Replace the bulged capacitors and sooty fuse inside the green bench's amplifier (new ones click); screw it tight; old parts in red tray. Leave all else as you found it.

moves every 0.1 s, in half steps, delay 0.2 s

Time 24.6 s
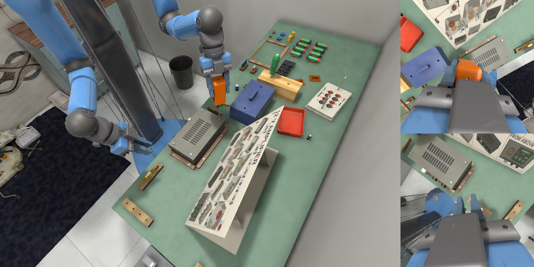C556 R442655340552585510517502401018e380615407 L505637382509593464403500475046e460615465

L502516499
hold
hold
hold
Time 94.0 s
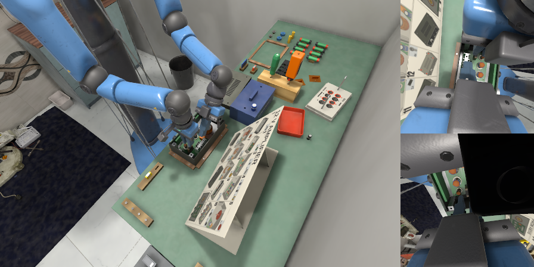C556 R473675356500600500581500441014e399615387 L486671361463579450419500559000e465612457

hold
hold
hold
hold
R500510500 L500508500
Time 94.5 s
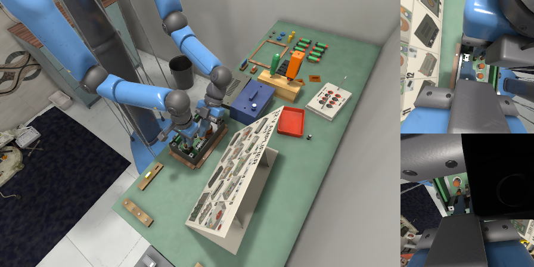C556 R473675356500600500581500441014e399615387 L485671361463579450419500559000e465612457

R500522500 L500518500
R499532498 L499524498
R499536498 L501526497
R499532498 L499526498
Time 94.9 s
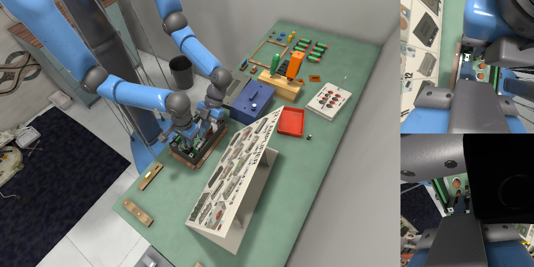C556 R473677356500600500581500441014e400615387 L485673361463579450419500559000e465612456

R500528500 L500522500
R500524500 L500516500
R498518501499500498486 L500512500
R500510500 L498512501
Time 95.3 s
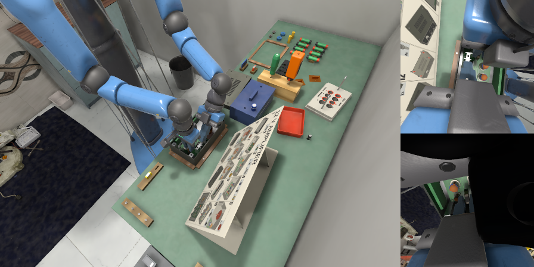C556 R473684356500600500581500441014e400615387 L485679360463579450419500559000e466612455

L498512501
hold
R500500500501500502500
hold
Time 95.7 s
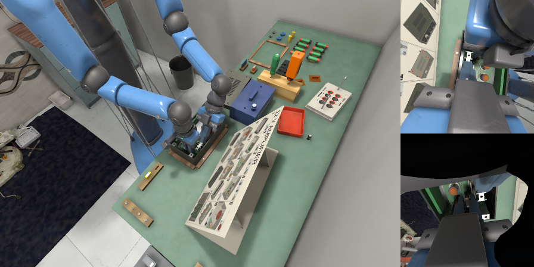C556 R473687356501600500581499441008e400615387 L486680360463578449419500559000e466611454

L498512501
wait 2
R500496500
R500494500
R500490500
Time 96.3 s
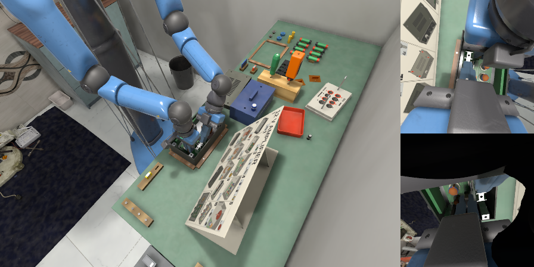C556 R473687356500600500581500441007e400615387 L486680360463578450419500559000e466611454

R500486500
R500484500
R500482500
hold
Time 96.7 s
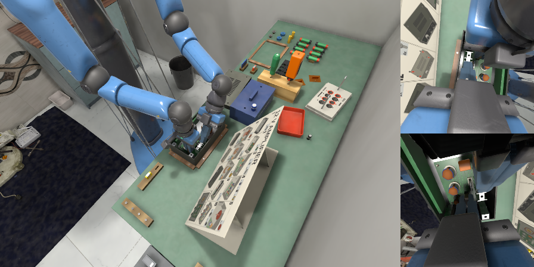C556 R473687356500600500581500441007e400615387 L486680360463578450419500559000e466611454

hold
hold
hold
hold
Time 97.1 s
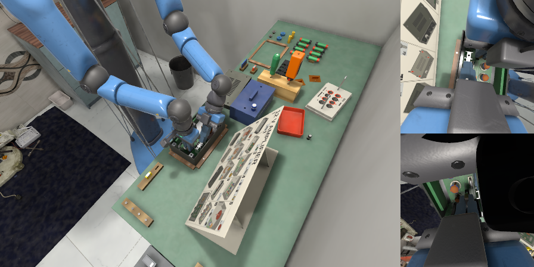C556 R473684356500600500581500441007e400615387 L486680360463578449419500559000e466611454

hold
R503502496
hold
hold
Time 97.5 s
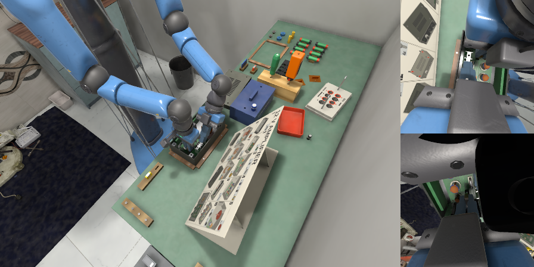C556 R473685356500600500581500441007e400615387 L486680360463578449419500559000e466611454

hold
R501488497 L498502501
R501472497 L498488501
R502454499 L498472501
R500440500 L500460500
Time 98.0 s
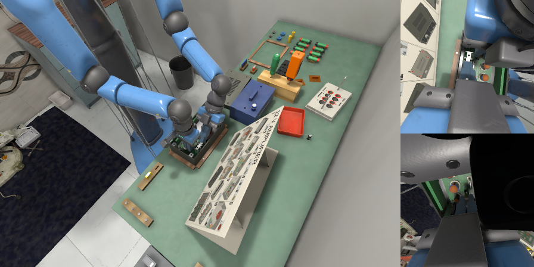C556 R473684356500600500581500441007e400615387 L486680360463578450419500559000e466611454

R495438498500506500500 L499458503502500499500
R489444492499512498500 L496462502504500498510
R484456486499518498500 L492474502508500494508
R478468480499526498500 L488488504512500489516
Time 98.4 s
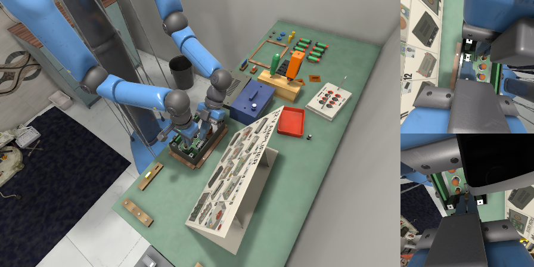C556 R473672355500600500580500440007e399615387 L486673360464579450419500559000e465612456

R475476473498532496500 L482502505520502485500
R472478472498532496500 L479510506525502483514
R470476473498534496500 L475512508528500481500
R470476473498534496500 L476512510527500479512
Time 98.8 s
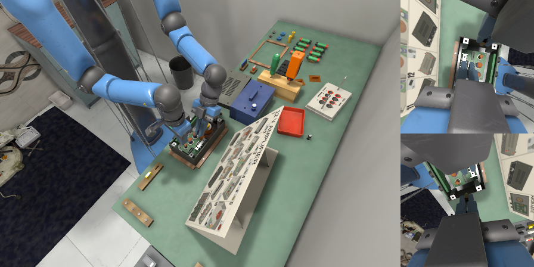C556 R468664351502600499567498426007e396616388 L483670361470586459419500559006e463612456

R471478474498534496500 L477512512527500479500
R473478473498534496500 L477512512528500481500
R474476471498534496500 L478510509528500481500
R472476472500534496500 L480510508526500480500
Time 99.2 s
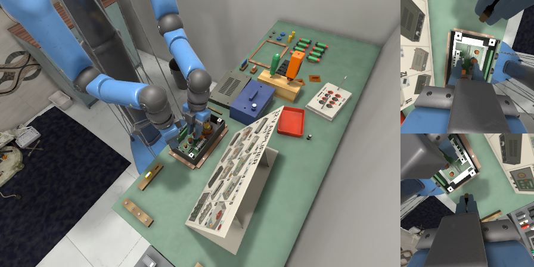C556 R461658344505600496543495410007e392616389 L477673364485597481419500559026e460611450

R470478473500534496500 L483508506521500485500
R470478473498534496500 L488504506515500490500
R472476472498534496500 L493500504506500495500
R473478473498532496500
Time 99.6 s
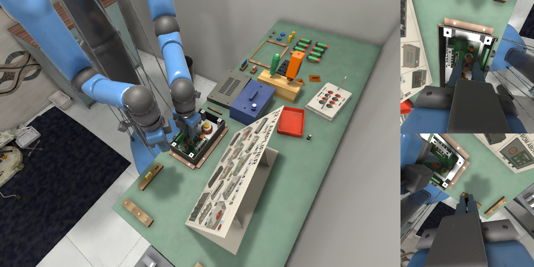C556 R456654339507600495521493403007e391616389 L474675365497600497419500559026e458609445

R478482480499524498500 L500500500500500500500
R486488487499516498500 L500500500
R494494492499510498500
hold
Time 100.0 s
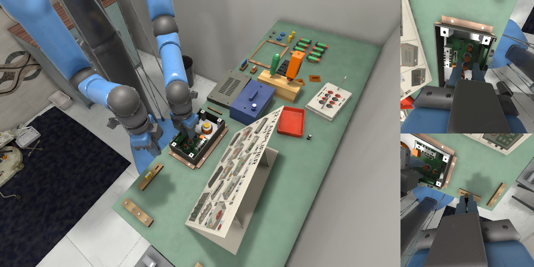C556 R450649333508599492498492400007e390616390 L473675366500600500419500559026e457609444

hold
hold
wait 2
R499498503
hold
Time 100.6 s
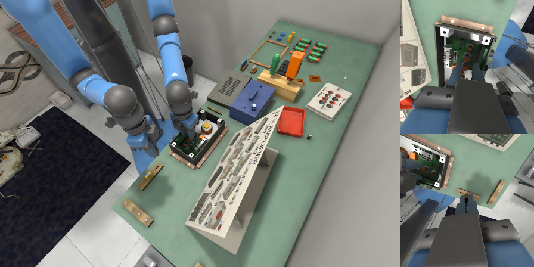C556 R449648332509599491494492401007e390616390 L473675366500600500419500559026e457609444

hold
hold
L499510503
L499522503
L499532503
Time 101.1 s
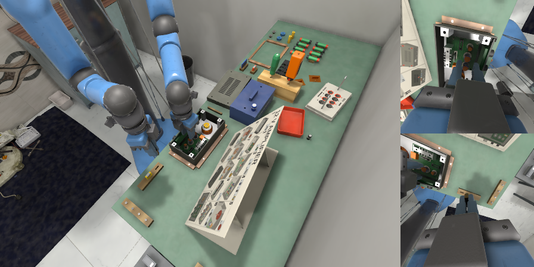C556 R449648332509599491494492401007e389616390 L473675366500600500419500559026e457609444

L501534502
L501532502
L500528500
L500524500
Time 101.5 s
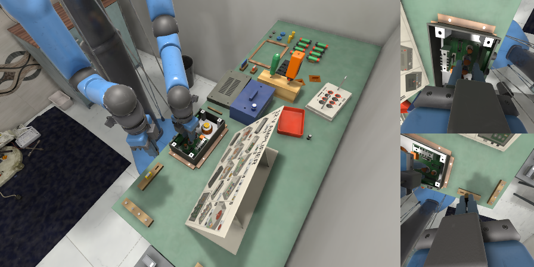C556 R449648332509599491494492401007e389616390 L473681366500600500419500559026e457609444

L500518500
L500510500
L500502500
hold
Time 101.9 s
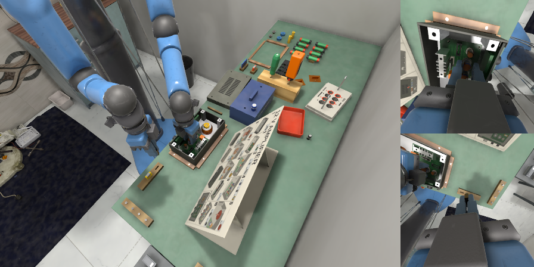C556 R449648332509599491494492401007e389616390 L473687366500600500419500559026e458608442

L500498500502500499474
hold
L500500500500500500500
hold
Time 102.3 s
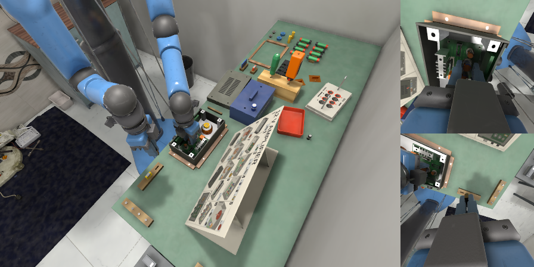C556 R449648333509599491494492401007e389616390 L473687366500600500419500559026e458608442

hold
hold
hold
L500496500
L500494500
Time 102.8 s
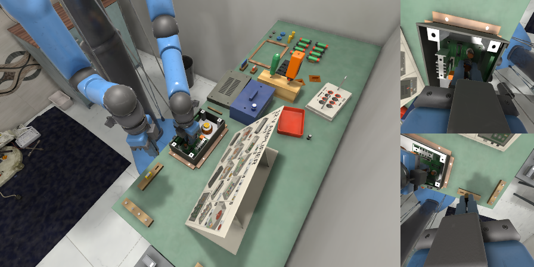C556 R449648332509599491494492401007e389616390 L473687366500600500419500559018e458608442

L500490500
L500492500
hold
hold
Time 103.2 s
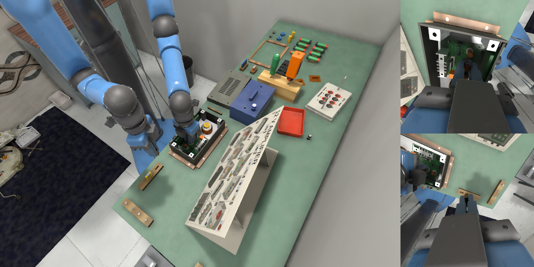C556 R449648332509599491494492401007e389616390 L473686366500600500419500559017e458608442

hold
L500486500
L498468501
L499450503
L499438503
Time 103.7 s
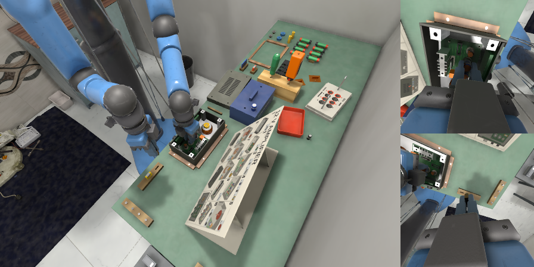C556 R449648332509599491494492401007e389616390 L473684366500600500419500559017e458608443

L505434509
L512438519
L528454546500498500500
L542472573501496502500
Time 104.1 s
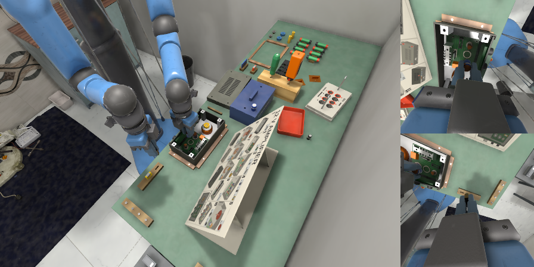C556 R449648332509599491494492401007e389616390 L473672367500600500419500559017e457609445

L549482587503494501500
L554486592502494499500
L554490592
L553492590502496499500
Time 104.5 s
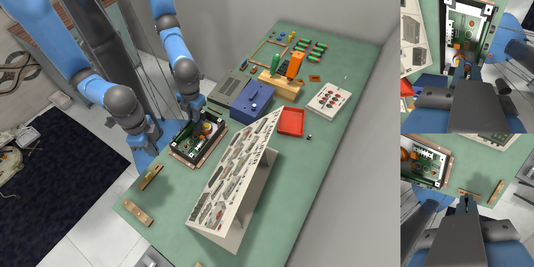C556 R449648332509599491494492401007e389616390 L481664380499600500418499557017e458613456

L553494590502494499500
L554496592500494500500
L552498588500496500500
L546498580502496499500
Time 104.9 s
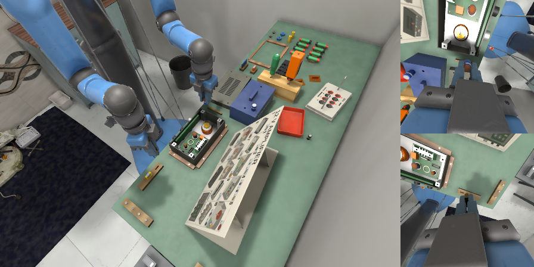C556 R449648333509599491494492401007e389616390 L493662400500600500416500554017e456616470

L536500560502496499500
L524500537
L511500517
hold
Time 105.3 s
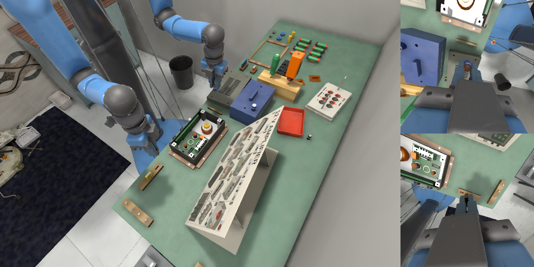C556 R449648333509599491494492401007e389616390 L502661417499600500414499551017e452616477

hold
hold
B500499500
B501497505
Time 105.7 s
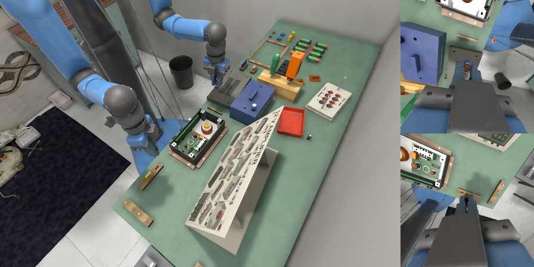C556 R449648332509599491494492401007e389616390 L504661419500600500414499551017e452616478

B502495514
B503491525
B504487535
B505484544
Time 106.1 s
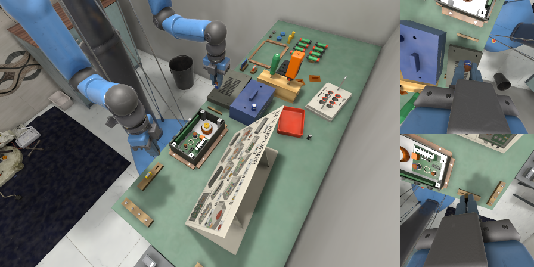C556 R451648332509599491496492400007e390616389 L504661420500600500413500549017e451616478

B507481552
B508478560
B509476567
B509475571
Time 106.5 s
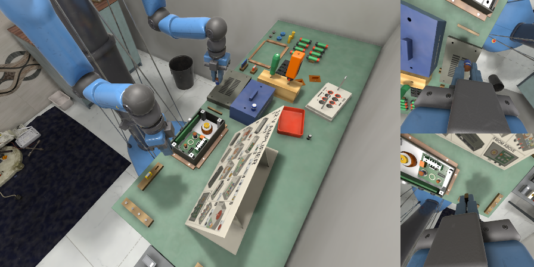C556 R463648333510599493509492401007e396616381 L505661427500600500407500538017e445616477

R500500500 B510474574
B511472578
B511472579
B510472579
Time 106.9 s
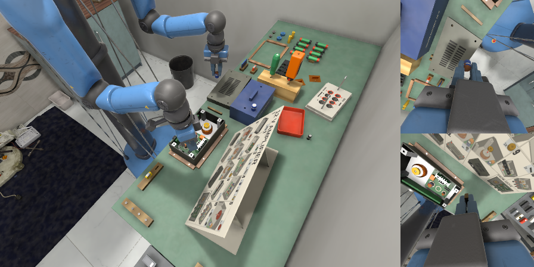C556 R484648337511599495530492405007e408616370 L504661438499600500401499517017e435616474

B510473577
B510473574
B509475569
B508477564
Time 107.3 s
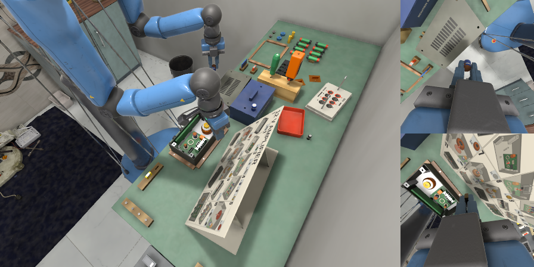C556 R505648347512599498552492415007e423616360 L501661449499600500400499493017e424616468

B507480558
B507483550
B505486541
B504488532
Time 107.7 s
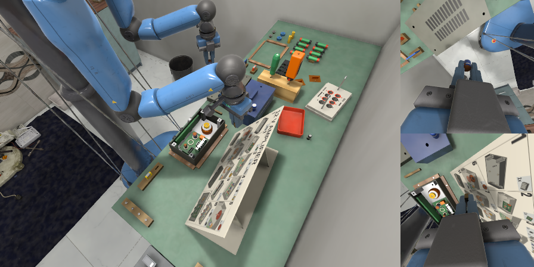C556 R520648358512599500567492427007e437616356 L496661458500600500404499473017e417616462

B502492522
B501496511
hold
hold
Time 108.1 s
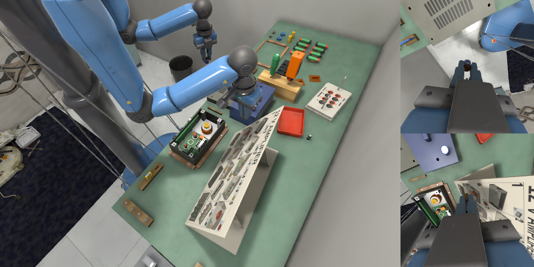C556 R527648366512599502575492434007e445616354 L493661463499600500407499464017e414616458

hold
hold
hold
hold
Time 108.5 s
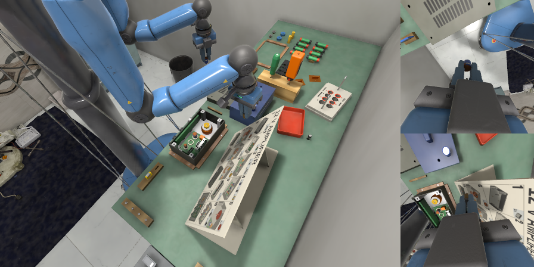C556 R527648366512599502575492434007e445616355 L492661463500600500407500463017e414616458

R507504510500504500500
R514508522498508499500
R530514540499514497500
R546522552500520496500
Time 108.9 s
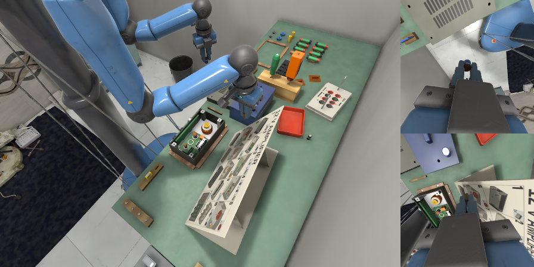C556 R528649367512599502574492433007e446616355 L493661463500600500407499463017e414616458

R561532553500526496500
R570536548503530495500
R576538536505532494500
R579540526505532494500
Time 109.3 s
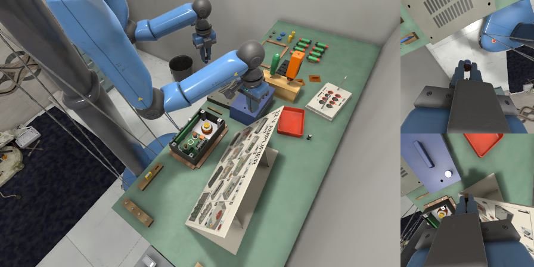C556 R537654377515599498563490423007e454615357 L492661463500600500407500463017e414616458

R577542514505532494500
R574542506508532493500
R570544497510532493500
R566546491510532493500
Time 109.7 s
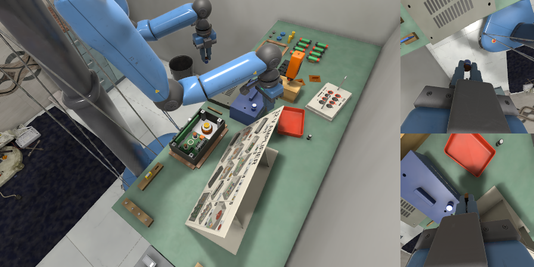C556 R554663383518598498543490410007e467612362 L493661463500600500407500463017e414616458

R560548486511530494500
R552546482511528494500
R536536484509522495500
R521522488506516496500
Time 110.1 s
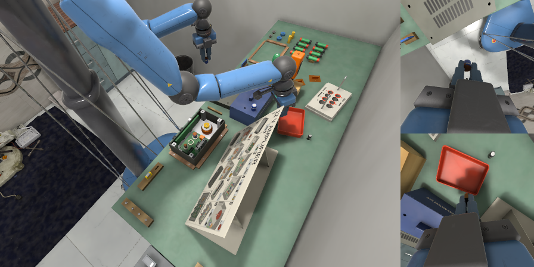C556 R569673382521598500520496402007e479608363 L493661463500600500407499463017e414616458

R510510493
R504502497501502498500
R500500500
hold
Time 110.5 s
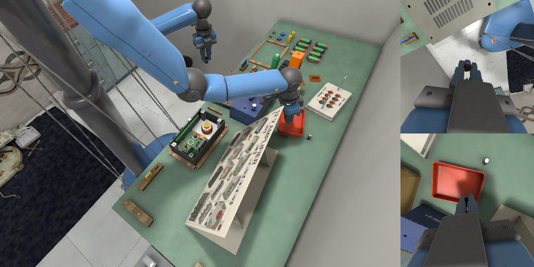C556 R574679380524597502508500400007e484605363 L493661463499600500407499463017e414616458

hold
hold
hold
R491510500
R482524500
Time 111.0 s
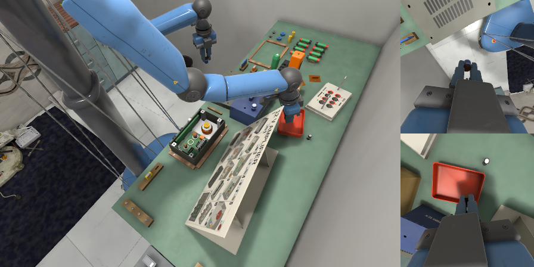C556 R574679380524597502508500400007e484605363 L493661463500600500407499463017e414616458

R484538501
R490542502
R496536500
R498526499500500500510
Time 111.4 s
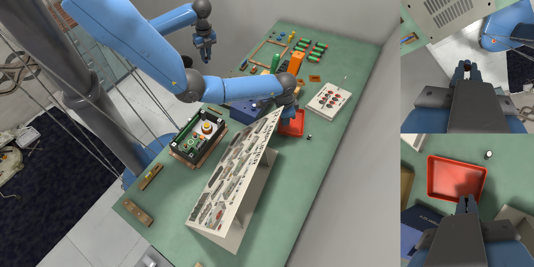C556 R572685380524597502508500400007e482606363 L492661463500600500407500463017e414616458

R498514499500500500507
hold
R500498500
hold
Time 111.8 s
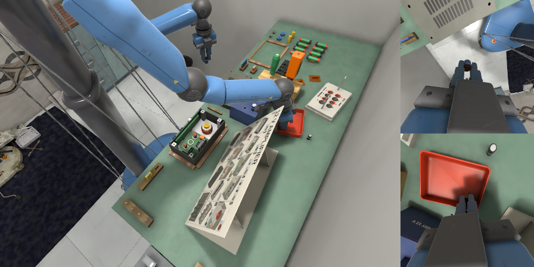C556 R571690380524597502508500400017e484605363 L493661463499600500407499463017e414616458

hold
hold
hold
R500484500
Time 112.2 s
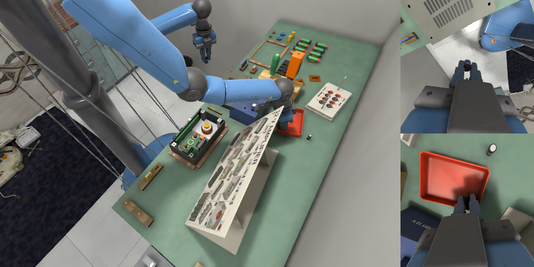C556 R571690380524597502508500400014e484605363 L492661463500600500407499463017e414616458

R500466500
R501446498499502502500
R503428493499502502503
R512414479497506501500
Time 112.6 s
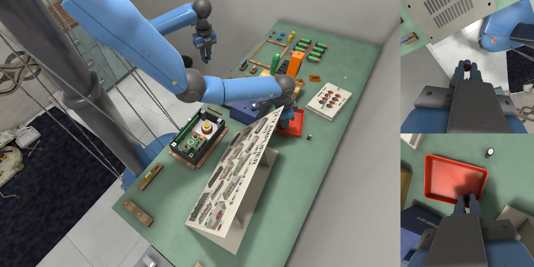C556 R572685380524597502508500400014e482606363 L493661463499600500407499463017e414616458

R519408465497512501505
R521406455496514503500
R517408449496512503508
R508416440497512501500
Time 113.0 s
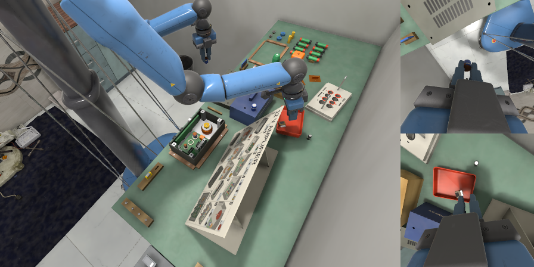C556 R574666375523597499501499400019e481607361 L492661463500600500407499463017e414616458

R498424428497512501500
R485436418497510501500
R473452410497508501505
R463470403498506499500
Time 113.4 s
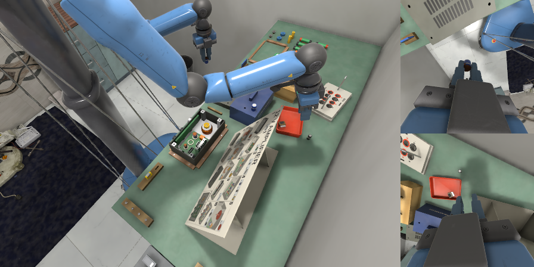C556 R575648360522597495492497400022e484606358 L493661463499600500407499463017e414616458

R457480403498506499500
R452488405500506500500
R449494406500504500504
R449498406499504497500
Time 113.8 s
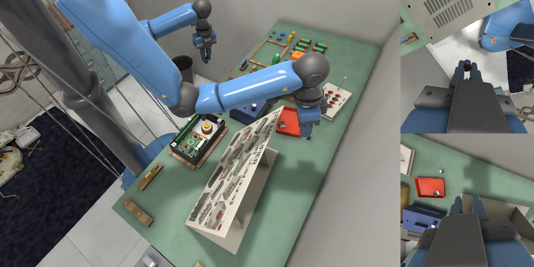C556 R567641340522597493488496401027e479608351 L492661463500600500407499463017e414616458

R449500406501504498500
R446502407501504498500
R446502407501504498500
R448500407501504498500
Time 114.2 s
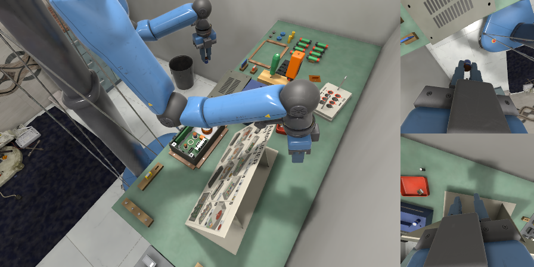C556 R556641319524597494485497401031e471611345 L492661463500600500407499463017e414616458

R448500407501506498503
R449498406501506498500
R449498406503508499500
R449496406503508499500
